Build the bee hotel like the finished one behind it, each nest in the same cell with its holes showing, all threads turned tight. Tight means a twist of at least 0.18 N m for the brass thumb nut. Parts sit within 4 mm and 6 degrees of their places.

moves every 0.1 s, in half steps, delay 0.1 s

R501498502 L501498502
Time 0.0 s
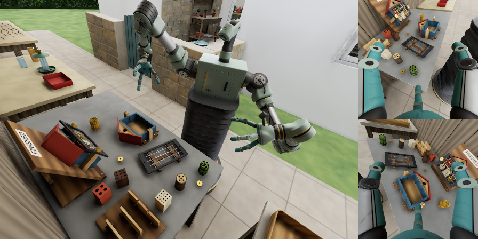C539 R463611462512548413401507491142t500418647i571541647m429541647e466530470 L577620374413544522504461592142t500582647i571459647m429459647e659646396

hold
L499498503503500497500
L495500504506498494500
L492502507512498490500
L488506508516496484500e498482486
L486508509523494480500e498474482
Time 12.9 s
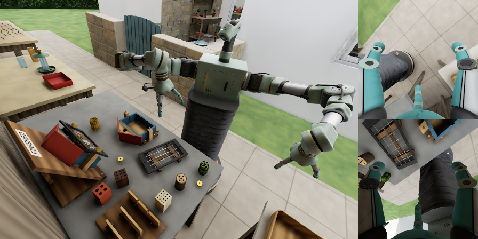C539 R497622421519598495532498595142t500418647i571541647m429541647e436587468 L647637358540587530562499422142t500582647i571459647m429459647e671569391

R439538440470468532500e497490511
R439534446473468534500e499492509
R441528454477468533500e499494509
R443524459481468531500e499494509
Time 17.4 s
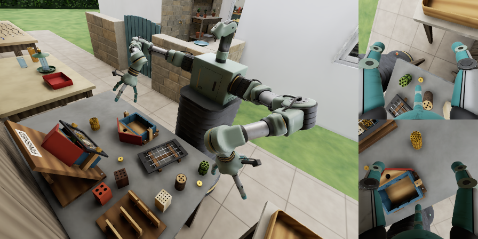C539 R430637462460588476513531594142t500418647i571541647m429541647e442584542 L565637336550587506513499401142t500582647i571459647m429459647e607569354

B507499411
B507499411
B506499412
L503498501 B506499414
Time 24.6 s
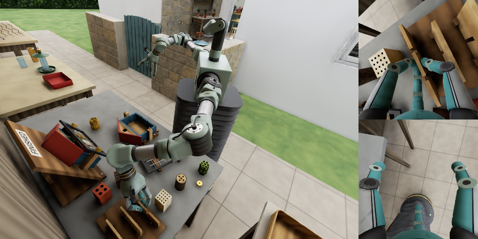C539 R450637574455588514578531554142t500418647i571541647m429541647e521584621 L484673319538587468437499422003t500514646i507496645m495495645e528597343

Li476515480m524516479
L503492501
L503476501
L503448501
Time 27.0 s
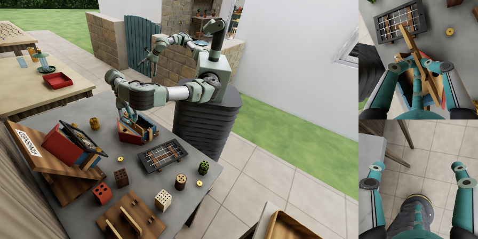C539 R450637574455588514578531554142t500418647i571541647m429541647e521584621 L454648419537586466436497423002t500513646i506496645m496495645e476585381

L514522624
L514538584
L509540543
L505532517
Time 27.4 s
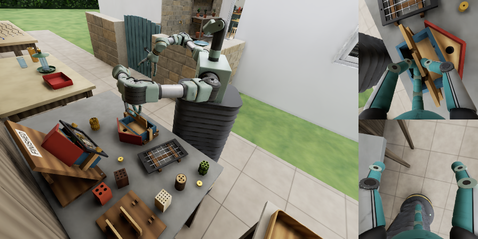C539 R450637575455588513578531554142t500418647i571541647m429541647e521584621 L455653439537586466436497423002t500513646i506496645m496495645e467590396

hold
L502506499
hold
hold
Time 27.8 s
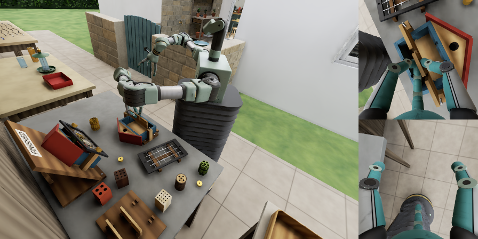C539 R450637574455588514578531554142t500418647i571541647m429541647e521584621 L455656440537587466436497423002t500513646i506496645m496495645e466594398

hold
hold
hold
L503498497
L503498495
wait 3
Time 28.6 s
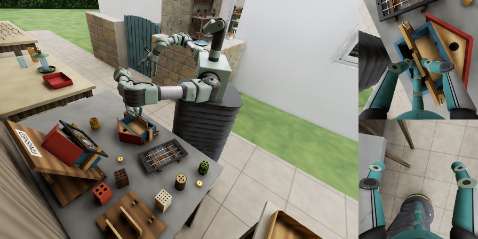C539 R450637574455588514578531554142t500418647i571541647m429541647e521584621 L455656440537587466436497423002t500513646i506496645m496495645e466594398

L503506497496500499500
L503512497493498498500
hold
L501506497
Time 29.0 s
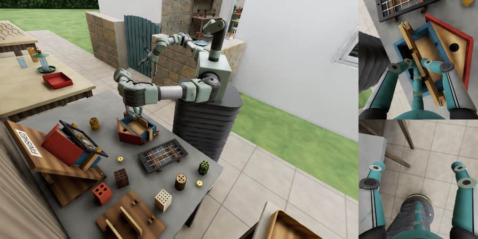C539 R450637574455588514578531554142t500418647i571541647m429541647e521584621 L456657439538586465437496423002t500513646i506496645m496495645e466594398

hold
hold
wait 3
L504500499
L504504499
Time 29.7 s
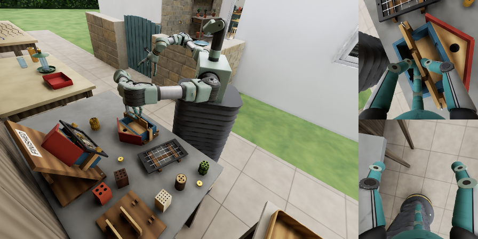C539 R450637574455588514578531554142t500418647i571541647m429541647e521584621 L455658439538585464437495422002t500513646i506496645m496495645e466595399

L504508499
L500506500
L500504500
L498504501
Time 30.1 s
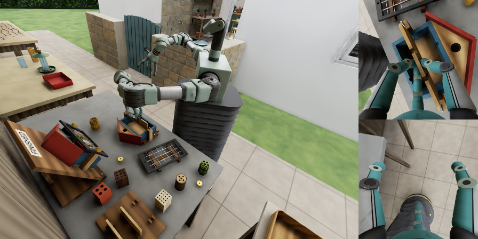C539 R450637574455588514578531554142t500418647i571541647m429541647e521584621 L456659440538585464437496422002t500513646i506496645m496495645e466596399

L502508499
L503510497501500502500
L503510497503500503500
L503506497
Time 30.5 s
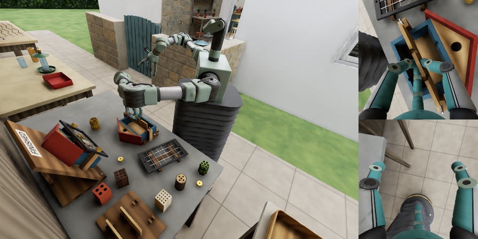C539 R450637574455588514578531554142t500418647i571541647m429541647e521584621 L455661440538585464437495422002t500513646i506496645m496495645e466597400

hold
L504500499501500502500
hold
hold
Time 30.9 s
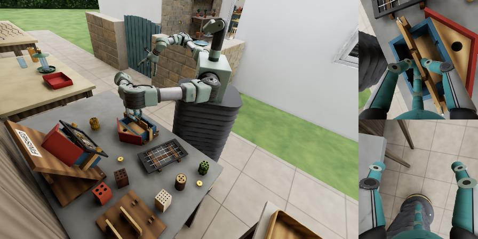C539 R450637574455588514578531554142t500418647i571541647m429541647e521584621 L455662440537586465437495422002t500513646i506496645m496495645e466598399

hold
L503510497
L503524497e501530502
L503540497e501536502
L504546499e501542504
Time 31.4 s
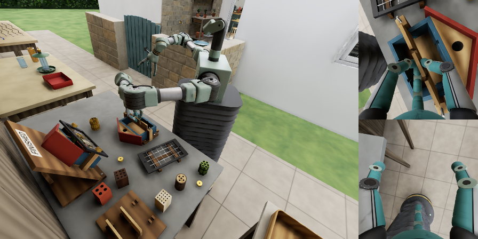C539 R450637574455588514578532554142t500418647i571541647m429541647e521584621 L456663440536586465437495422002t500513646i506496645m496495645e466599398

L503548497501500502500e501534504
L504540499e501528504
L501528497m524516479e500520506
hold
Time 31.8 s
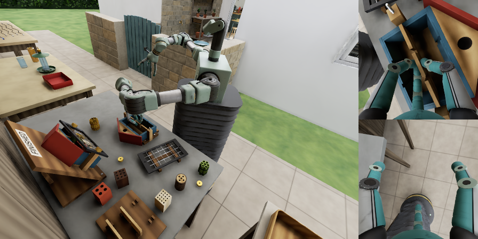C539 R450637574455588514578532554142t500418647i571541647m429541647e521584621 L456671439536586465437495422002t500513646i506496645m496495645e466605399

hold
L502498499
hold
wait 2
Lt500483491i481512486m519513485
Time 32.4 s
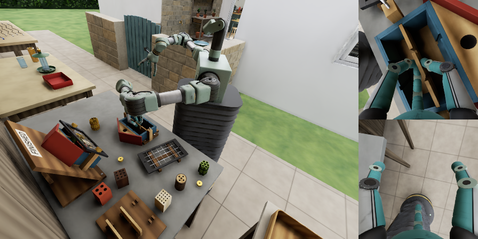C539 R450637574455588514578531554142t500418647i571541647m429541647e521584621 L456673439536587465437495422002t500514646i506496645m496495645e466607399

L504496499t500494497i493504496m507505496
L504494499t500501500i501500500m499500500
L503488497t500502500i502499500m498499500
L501464497t500502500i502499500m497499500
L503440491503500501500t500503499i503498499m497498499
L509424462509502516500t500512499i512493500m485492500
